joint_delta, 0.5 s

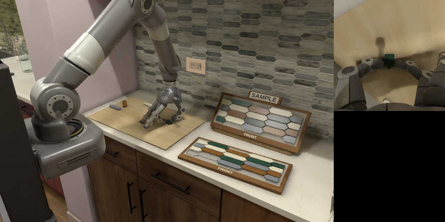R joints 6 43 25 103 -36 48 -147, 578 127 18, -5 1 -100, -97 25 5, 27, tips 0 -27 158, 30 125 157, 0 24 160, -30 121 160. Torso joints 848. Base. Camera -142 -779 620, 56 71 -43, 78 -63 -3

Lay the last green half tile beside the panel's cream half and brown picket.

R500502500499499499499485t500506500i500500500m500491500r500504496 B500500500
